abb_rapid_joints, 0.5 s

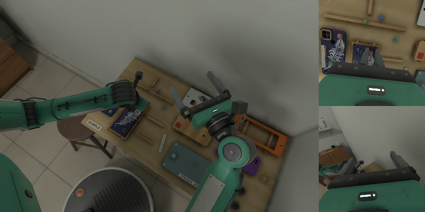R joints 27 0 -24 98 77 -62 132, 585 117 347, 14 99 -7, 99 -15 -4, 110. L joints 0 24 -19 115 10 -93 -131, 481 276 48, 30 12 -95, 40 -92 1, 18. Torso joints 773. Base. Camera 365 -61 804, 21 34 -91, 84 -55 -1
T_ROB_R: MoveAbsJ [26.5,-0.3,-24.0,98.2,76.9,-62.2,131.8], vmax, fine, tool0;
T_ROB_R: g_MoveTo 110.0;
T_ROB_L: MoveAbsJ [0.3,24.4,-19.2,115.0,9.5,-92.8,-131.3], vmax, fine, tool0;
T_ROB_L: g_MoveTo 18.3;
Set_torso [772.7];
Set_base [0.0,0.0,0.0];

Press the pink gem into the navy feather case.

T_ROB_L: MoveAbsJ [4.1,23.6,-17.1,110.8,19.0,-100.2,-133.9], vmax, fine, tool0;
T_ROB_L: g_MoveTo 0.0;
